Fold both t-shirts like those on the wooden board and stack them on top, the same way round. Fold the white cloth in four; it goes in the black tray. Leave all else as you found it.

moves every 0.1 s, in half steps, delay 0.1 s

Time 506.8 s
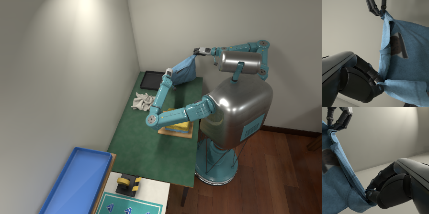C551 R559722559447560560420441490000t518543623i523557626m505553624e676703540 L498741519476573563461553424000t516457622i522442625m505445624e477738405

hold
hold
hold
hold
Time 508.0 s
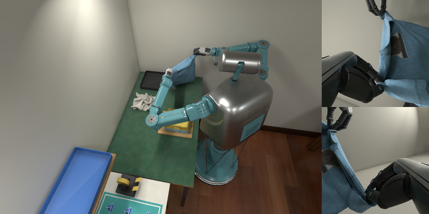C551 R559722559447560560420441490000t518543623i523557626m505553624e676703540 L498741519476574563462553424000t516457622i522442625m505445624e477738405

hold
hold
hold
hold
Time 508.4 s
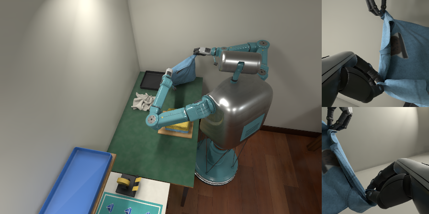C551 R559722559447560560420441490000t518543623i523557626m505553624e676703540 L498741519476573563462553424000t516457622i522442625m505445624e477738405

hold
hold
hold
hold
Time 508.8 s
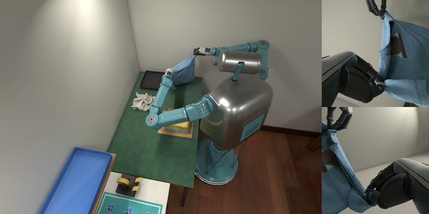C551 R559722559448560560420441490000t518543623i523557626m505553624e676703540 L498741519476574563462553424000t516457622i522442625m505445624e477738405

hold
hold
hold
hold
hold
